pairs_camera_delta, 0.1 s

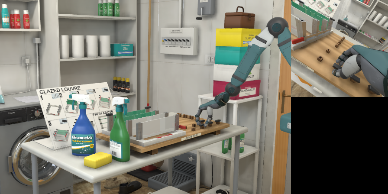R 293 138 1873, -25 97 -2, -72 -17 67, 25, tips 15 27 124, 21 67 125, 4 67 125. Base. Camera 520, 1 -99 -17

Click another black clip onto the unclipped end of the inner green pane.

position x=+0 y=+0 z=+0 rotation rx=+0.0 ry=+0.0 rz=+0.0 grip=-8 thumb thumb_x=+0 thumb_y=+5 thumb_z=+0 index index_x=+0 index_y=-3 index_z=+0 middle middle_x=+0 middle_y=-5 middle_z=+0 | base forward=+0 left=+0 turn_left=+0.0
